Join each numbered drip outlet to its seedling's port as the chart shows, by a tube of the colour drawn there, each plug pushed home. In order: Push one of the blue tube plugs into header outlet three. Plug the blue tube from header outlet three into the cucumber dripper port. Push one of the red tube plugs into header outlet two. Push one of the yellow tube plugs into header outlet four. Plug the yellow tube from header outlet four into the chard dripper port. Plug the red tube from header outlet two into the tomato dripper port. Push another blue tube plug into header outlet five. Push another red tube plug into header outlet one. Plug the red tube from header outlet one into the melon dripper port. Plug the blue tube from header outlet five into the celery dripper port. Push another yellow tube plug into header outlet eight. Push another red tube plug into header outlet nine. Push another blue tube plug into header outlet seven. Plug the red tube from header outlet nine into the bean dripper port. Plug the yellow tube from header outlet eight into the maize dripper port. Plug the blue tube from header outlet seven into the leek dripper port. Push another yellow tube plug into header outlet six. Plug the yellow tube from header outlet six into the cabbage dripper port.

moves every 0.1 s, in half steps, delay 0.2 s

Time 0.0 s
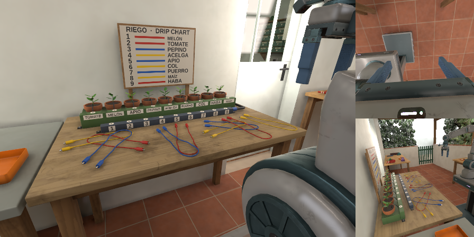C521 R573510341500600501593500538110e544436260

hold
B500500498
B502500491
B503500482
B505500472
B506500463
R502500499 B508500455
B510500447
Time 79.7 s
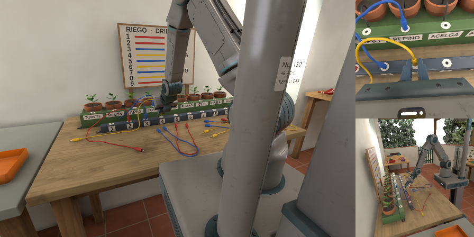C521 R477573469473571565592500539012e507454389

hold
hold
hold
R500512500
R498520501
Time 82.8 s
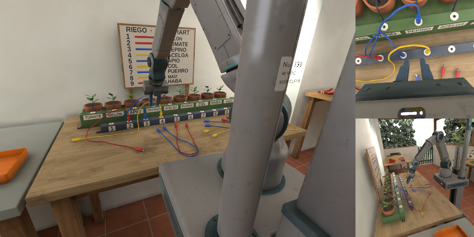C521 R467557457486592536595502532025e507448375

R407496469439530488500
R408502470443534493500
R408502470447538498500
R408502470451542501500
R409504472454546504500
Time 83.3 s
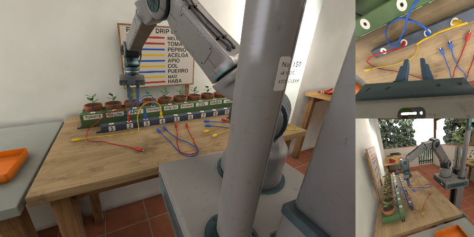C521 R444554448500599485600501506025e491463386

R409504472458550508500
R408506470461554511500
R408516470467558514500
R409532472472562516500
R409552472477566518500
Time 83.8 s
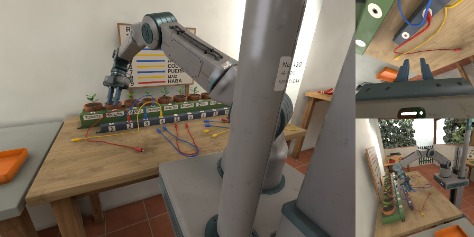C521 R418555439477585452591501458025e484483400

R414568474481570516500
R429574479486574514500
R451568485492572512500e495476476
R478550494496558510500
R493534499498540505500
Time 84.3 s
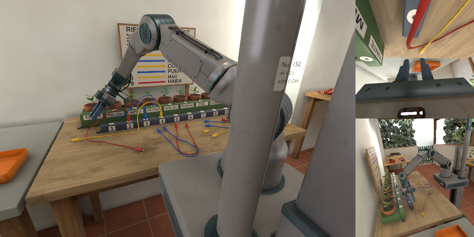C521 R399569434443573463555501417025e483483398

R501516502501520502500
hold
hold
hold
R491508482500502500500
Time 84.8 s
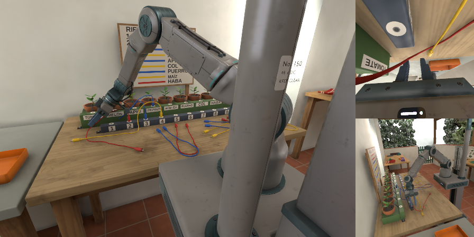C521 R398575433433570477534501406025e483479395

R479516463500504500500
R473524449500506500500
R473528449500506500500
R472530447500506500500
R473530450500506500500
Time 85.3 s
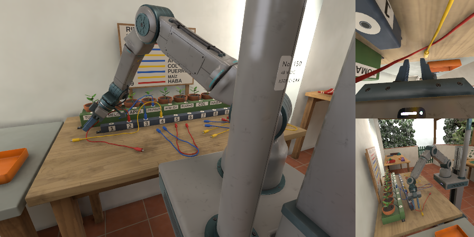C521 R394578426432570479531501405025e482478393

R481528464
R491526482500502500500
R498518494
R499512498
hold
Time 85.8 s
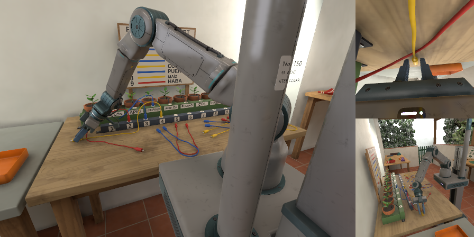C521 R389586416431570481527501404025e478481391

hold
R501506502499500498475
hold
hold
hold
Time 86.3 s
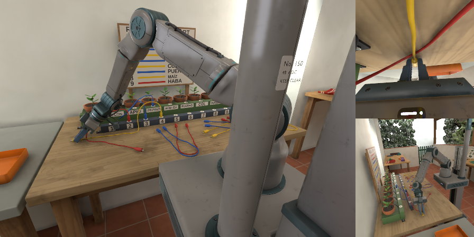C521 R389586416431570481528500404013e478482391

R499504503
R497492503
R499474503502496499500
R515442500503488492500
R539420501506482483500
R576424501511476474500e518438449
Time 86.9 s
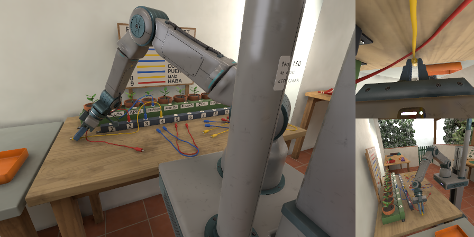C521 R389581417434572479531501405013e479478389

R605442503512470471500e525440455
R623460504514468471500
R629470508516468470500
R629474515518470469500
R627474522518470471500
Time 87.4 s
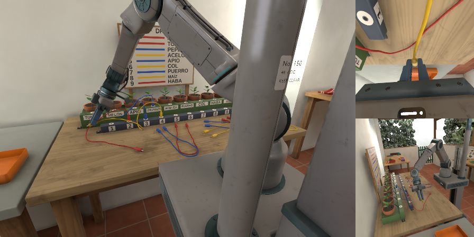C521 R415566418458587476554502416013e486463379

R628476528521468472500
R628476534522468474500
R624476540524468475500
R622476545524470475500
R620478551525470477500
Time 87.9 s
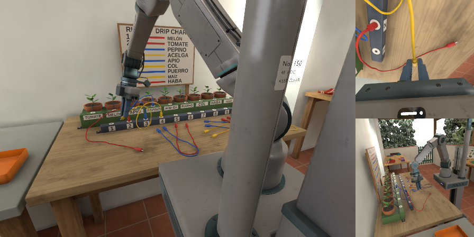C521 R447560425485598486575502434013e496453373

R618478556526470479500
R614478564529468482500e530478484
R606476576530468484500
R592476588530468484500
R578476602531470485500
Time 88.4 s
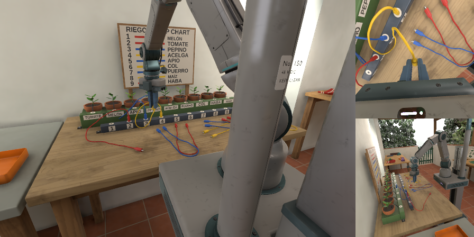C521 R474555439501600506589502454013e503447369

R559476614532470489500
R540478620533470491500
R519480626534470493500
R502484628534468493500
R492494630533468495500
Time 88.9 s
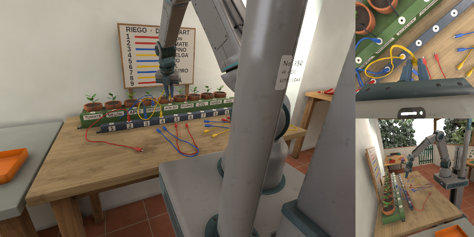C521 R490549467506594535598501480013e507447373

R490510625534470499500
R492542598535470501500
R495566562533470502500
R497564525527476502500
R499546503519484503500
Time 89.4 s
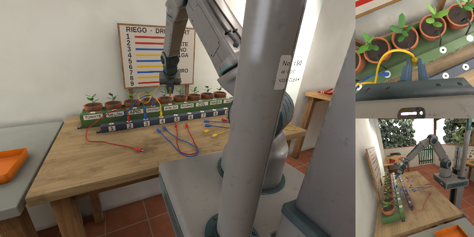C521 R488553496496579561600500508013e506454388

R500522494510490503500
hold
R500502500
hold
hold
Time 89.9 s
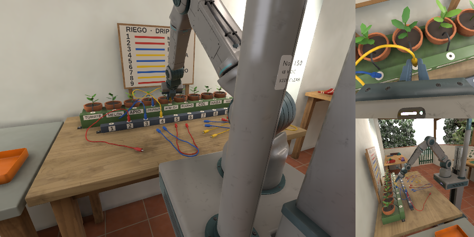C521 R488561497488572568598500518013e508458394

hold
R502508499
R502516499
R502520499
R500518500500498500500
R500510500
hold
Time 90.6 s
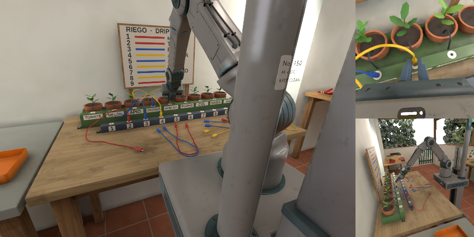C521 R488563497488572568598500518013e507459396

hold
R500512500
R500520500
R498526501
R499528503
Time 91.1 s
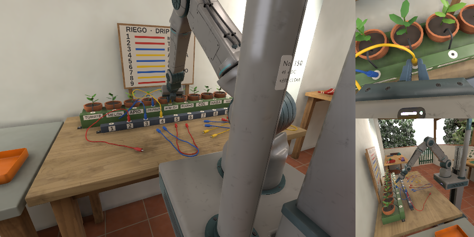C521 R488564497487571569598500519013e507459397

R499526503
hold
hold
R500510500
R500502500
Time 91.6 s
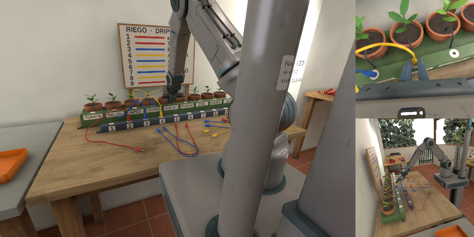C521 R488566498487570570598500519013e507461397

hold
hold
R500500500499500498512
hold
R499498498
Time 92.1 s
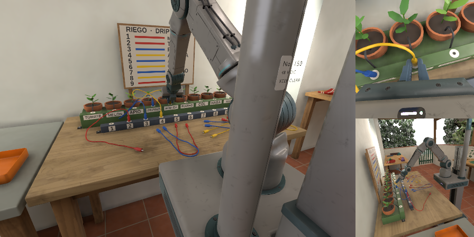C521 R488566498487572568598499519025e507460397

R501488493501500502500
R501474482499498503500
R497454460491492499500
R488440438481486495500
R473436412466476490500
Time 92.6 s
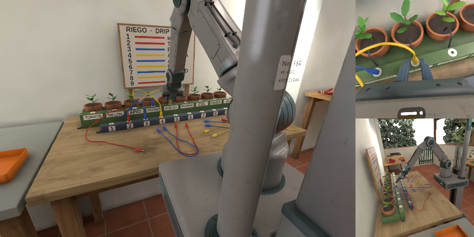C521 R488562495486572568598500520025e508458395

R457440390455468486500
R449458385449462482500
R439480387447460476500
R435496393448460474500
R436500394451462470500
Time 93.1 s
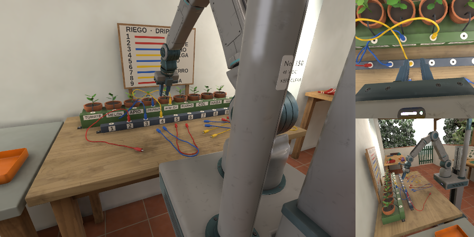C521 R477549467484594530588500547025e524446385

R437502394454462467500
R436504394457460463500
R436514394460460460500
R436528394461462457500
R438550396464462454500
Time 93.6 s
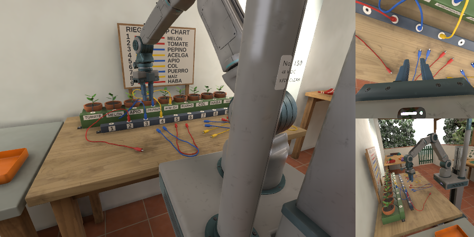C521 R463549442507600493569500573025e515451388

R440568401468462453500
R451574416474462452500
R464570439477464453500
R480552467482472462500
R493534488489480474500
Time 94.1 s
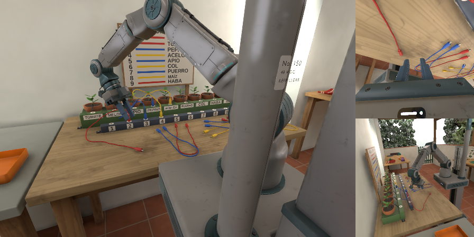C521 R447565416556580477537501593025e483477393

R501514497497490486500
hold
R500500500
hold
R501500497
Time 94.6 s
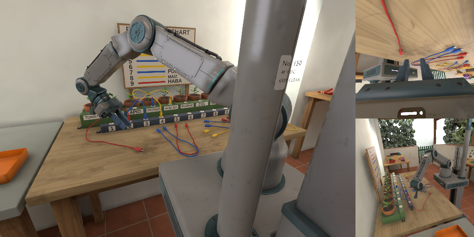C521 R446570415567571479529501596025e476486393

R512502487500502500500
R524504473500504500500
R532504461500506500500
R534504456500508500500
R534514456500508500500
R534528456498508501500
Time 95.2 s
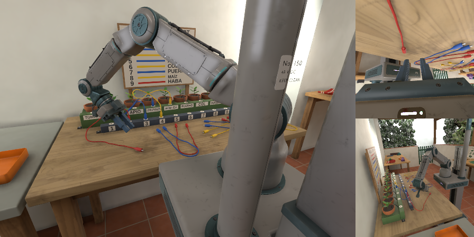C521 R451571409567571477532501595025e478482392

R534542456498508501500
R532550461500508500500
R522550474
R512548487
R504536494
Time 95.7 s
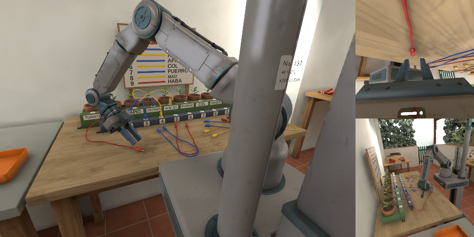C521 R460582397565571472539501592025e480478391

R501524497
hold
R500506500501502502500
hold
hold
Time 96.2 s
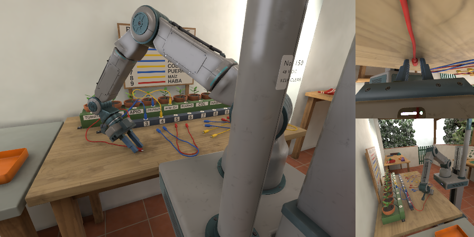C521 R461586397565571472539501592025e479481392

R500502500
R500500500498500501475
hold
hold
hold
R500498500
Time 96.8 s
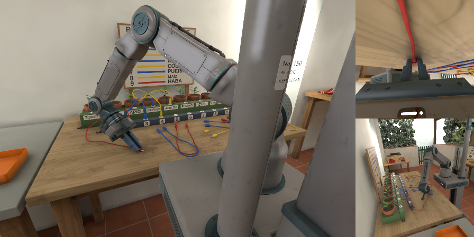C521 R461586397565571471539501592013e479481392

R498492501501500502500
R494482507502504506500
R477462522509514516500
R456448540515524526500
R432448560521534537500
R415458573528538543500
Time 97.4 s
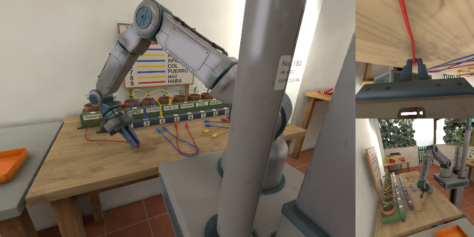C521 R456579401554579470548500588013e484474391

R408464583533540543500
R406468583535540540500
R405472584537540539500
R405472584540540535500
R404470582543540532500
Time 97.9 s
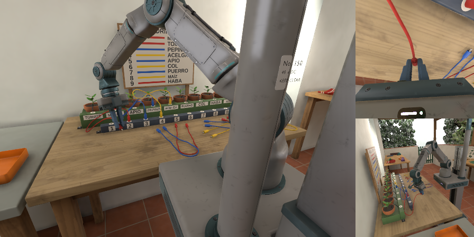C521 R435570419517597481573500569013e489469391

R404472582546540529500
R405474584549540525500
R405474584552540522500
R404476582552540518500
R409480578554540515500
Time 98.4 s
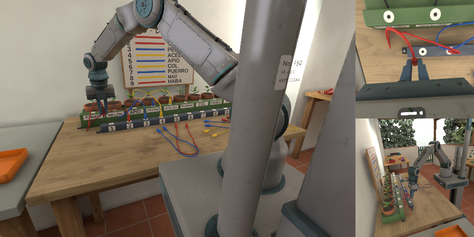C521 R408562443491597524594500535013e480471383

R425492565556540510500
R443502547554538506500
R466508522545530503500
R484508509531520502500
R496504502517510500500
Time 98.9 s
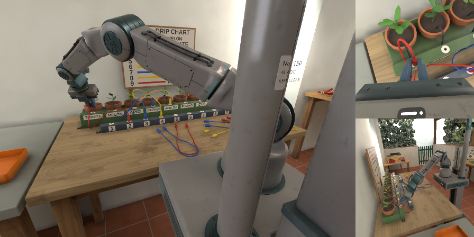C521 R391561457499576565600500502013e462492371

R500502500506504500500
hold
hold
R502508499
R500516500500498500500
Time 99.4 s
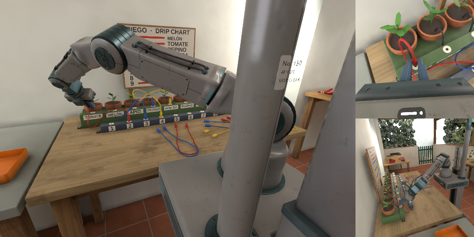C521 R390561458502571570600501497013e460496368

R500520500
R500516500
R502510499
R500508500
hold
